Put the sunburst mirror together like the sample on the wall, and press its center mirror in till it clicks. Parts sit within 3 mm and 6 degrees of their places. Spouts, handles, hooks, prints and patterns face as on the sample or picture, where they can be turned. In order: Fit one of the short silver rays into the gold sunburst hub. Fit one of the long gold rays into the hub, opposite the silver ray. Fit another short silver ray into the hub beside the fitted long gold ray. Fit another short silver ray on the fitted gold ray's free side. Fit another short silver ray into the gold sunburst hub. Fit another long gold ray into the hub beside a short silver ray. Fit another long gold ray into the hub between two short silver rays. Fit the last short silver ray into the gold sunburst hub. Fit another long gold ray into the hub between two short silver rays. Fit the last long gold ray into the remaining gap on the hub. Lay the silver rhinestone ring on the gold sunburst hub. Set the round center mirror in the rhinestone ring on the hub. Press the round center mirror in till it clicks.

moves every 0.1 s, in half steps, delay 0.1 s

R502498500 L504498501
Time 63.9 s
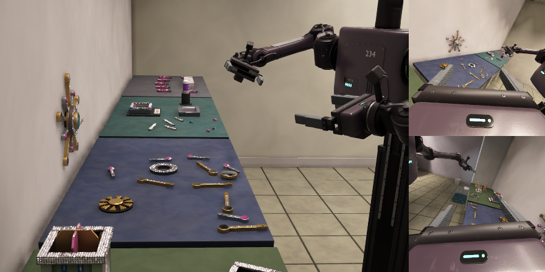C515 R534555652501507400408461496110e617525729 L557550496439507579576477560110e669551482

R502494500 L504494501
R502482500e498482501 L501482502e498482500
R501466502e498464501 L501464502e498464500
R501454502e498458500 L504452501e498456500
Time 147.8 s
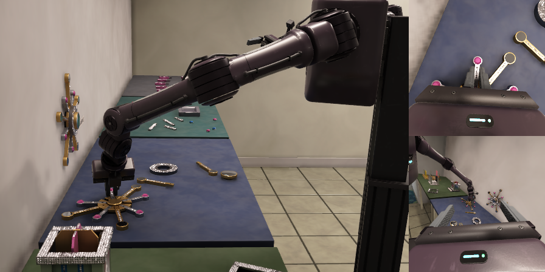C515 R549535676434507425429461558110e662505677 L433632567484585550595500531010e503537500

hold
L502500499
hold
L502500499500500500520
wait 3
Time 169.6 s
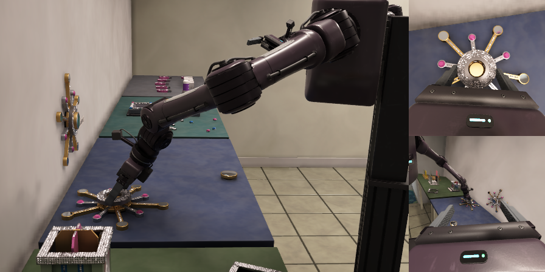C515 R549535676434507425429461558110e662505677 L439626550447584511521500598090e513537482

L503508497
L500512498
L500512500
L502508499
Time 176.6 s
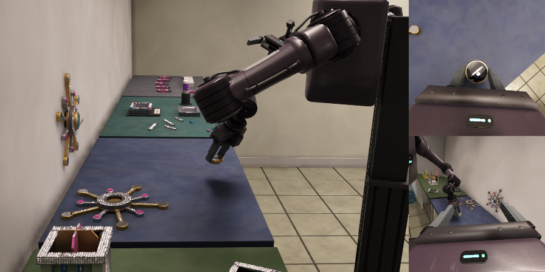C515 R549535676434507425429461558110e662505677 L506614602462587532564499577051e506548507

L417498436501484502500
L419498436501484502500
L419498436500484500500
L418500434500482500500
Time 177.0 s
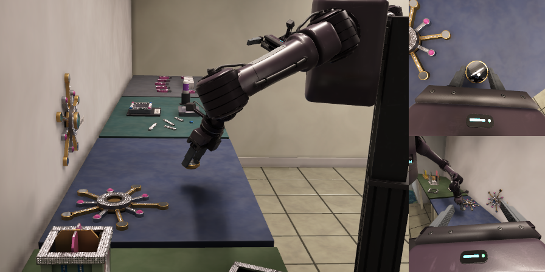C515 R549535676434507425429461558110e662505677 L487614588458587527553499585051e508542493

L418500434500482500500
L417498436500484500500
L417498436500484500500
L420498434500484502500e505480481
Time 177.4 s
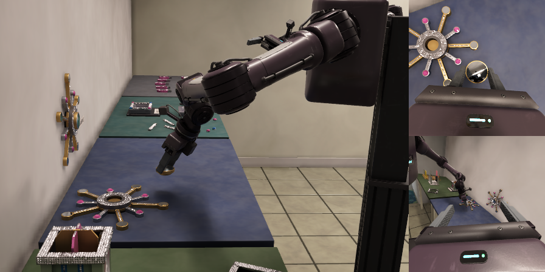C515 R549535676434507425429461558110e662505677 L468615574455587521542499591051e511538485

L422498435500484502500
L419500436500482500500
L421504437500484500500
L432520444500486500500
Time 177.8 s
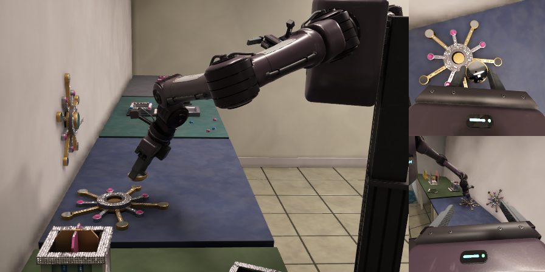C515 R549535676434507425429461558110e662505677 L450615560453587515530500596051e512535481

L445534455501488502500
L471538474
L492530490500498500500
L502516499
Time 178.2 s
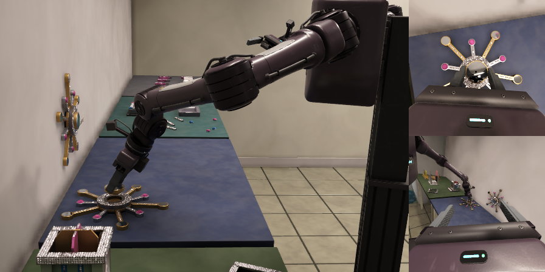C515 R549535676434507425429461558110e662505677 L437621550451587512522499598051e512536482

hold
hold
hold
L500504498
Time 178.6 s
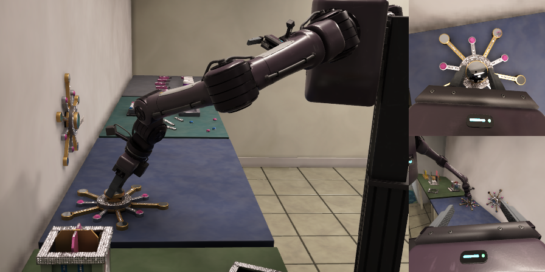C515 R549535676434507425429461558110e662505677 L438623550452587511521499598051e512537483

L500508498
L502512499
L502514499
L502510499
